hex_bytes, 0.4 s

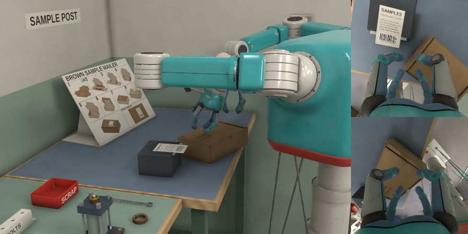R 193 423 1417, -7 99 -12, 64 -5 -76, 51, tips 0 -36 124, 27 0 123, 0 28 124, -27 0 123. L 65 422 1238, -39 92 9, -60 -33 73, 38, tips 0 26 123, 25 0 122, 0 -25 122, -26 0 122. Base. Camera 554, -1 30 95, 100 4 0

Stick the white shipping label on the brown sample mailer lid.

7C06458737CF6EFDB5E4280087B7D37608007B980074D7B58AF8007B48E960284C53AA07A08AA0800800800800800800800800800800800800800800800
